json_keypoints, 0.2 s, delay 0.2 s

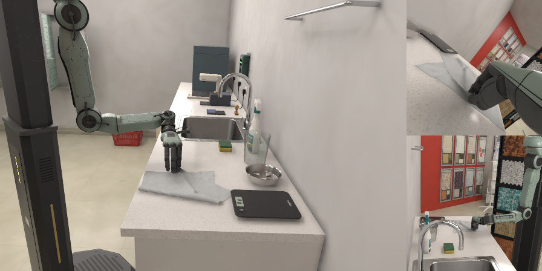R 310 -349 27, -24 -37 -90, -51 -74 44, 0, tips 18 45 148, 27 60 150, 6 58 149, -16 58 146. Camera -399 -1159 543, 69 65 -32, 69 -72 5
{"arm": {"points": [339.3, -304.8, 135.0, 315.3, -341.2, 22.8, 305.2, -356.1, 31.5], "thumb": [18.4, 44.6, 148.1], "index": [26.6, 59.6, 149.9], "middle": [5.7, 58.1, 149.1], "ring": [-16.2, 58.2, 145.6]}}

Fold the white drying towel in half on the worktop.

{"arm": {"points": [322.9, -257.4, 133.4, 295.1, -295.3, 22.6, 284.8, -309.7, 31.9], "thumb": [21.2, 56.0, 143.9], "index": [26.1, 50.1, 146.2], "middle": [5.9, 55.6, 147.9]}}
